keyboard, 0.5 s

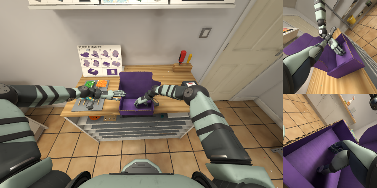R 2 657 418, -1 100 1, -100 -1 -9, 65, tips 14 -1 104, 17 76 106, 3 77 105, -10 79 102. L -181 537 388, 28 95 14, -91 31 -27, 25, tips 47 -87 62, 22 -121 81, 4 -128 86, -15 -121 82. Base. Head 0 50. Camera 1521, 0 77 64, 100 0 0

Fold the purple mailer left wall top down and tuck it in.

R> x2 L> d8 f6 s1 i6 e5 j8 middle 0 0 -1
